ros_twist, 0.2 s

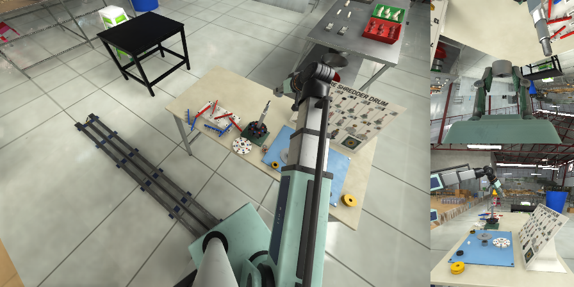R 558 538 299, 26 56 -79, -91 42 0, 39. Base. Camera -10 226 783, 26 42 -87, 85 -53 0

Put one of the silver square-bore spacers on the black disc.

twist: {linear: {x: -0.124, y: -0.035, z: 0.117}, angular: {x: 0.03, y: -0.03, z: 0.04}}
gripper: {position: 0.001}
cmd_vel: {linear: {x: 0.000, y: 0.000}, angular: {z: 0.00}}
